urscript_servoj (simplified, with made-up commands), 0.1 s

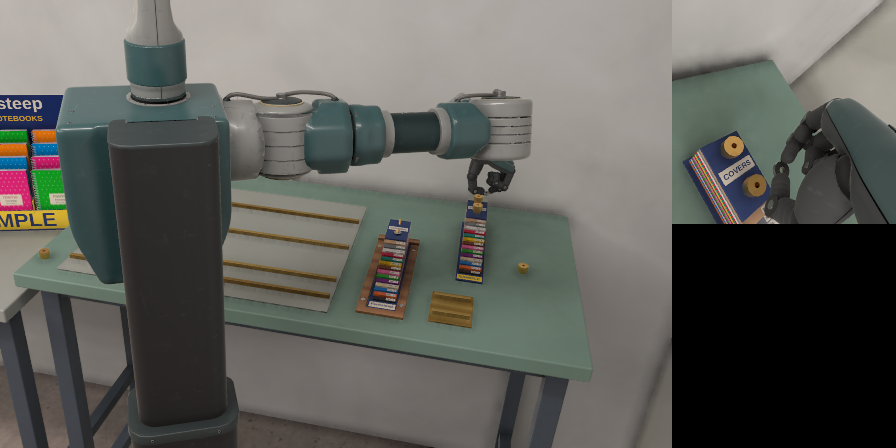R joints 82 92 -99 83 -127 69 -90, 386 -687 105, 0 0 -100, 5 -100 0, 4, tips 18 33 107, 19 59 108, 6 45 64, -10 42 58, -22 41 52. Torso joints 741. Base. Camera -854 7 768, 84 -24 -48, -25 -97 4
servoj([1.4324, 1.6134, -1.7259, 1.4470, -2.2124, 1.2038, -1.5674])
rq_move(244)
set_thumb([0.018, 0.033, 0.107])
set_index([0.019, 0.059, 0.108])
set_middle([0.006, 0.045, 0.064])
set_ring([-0.010, 0.042, 0.058])
set_little([-0.022, 0.041, 0.052])
set_torso([0.741])
set_base([0.000, 0.000, 0.0000])

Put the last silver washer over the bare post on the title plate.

servoj([1.4187, 1.6082, -1.7141, 1.5452, -2.2225, 1.3175, -1.4158])
rq_move(255)
set_thumb([0.018, 0.035, 0.105])
set_index([0.019, 0.054, 0.106])
set_little([-0.021, 0.041, 0.053])
set_base([0.000, 0.000, -0.0003])
